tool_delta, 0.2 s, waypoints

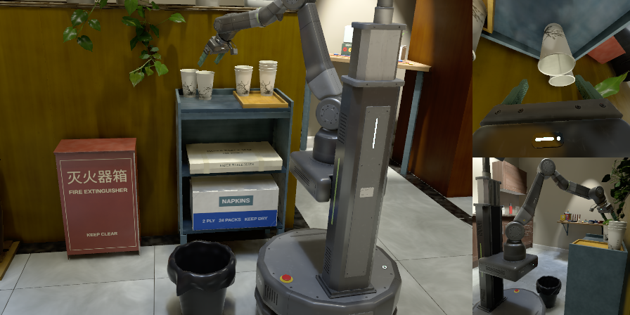R -115 292 2026, -46 79 40, -65 1 -76, 97. Base. Camera 1229, 1 35 94, 100 -3 0

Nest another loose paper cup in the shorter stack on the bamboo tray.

R498513507495500494500 B500500500
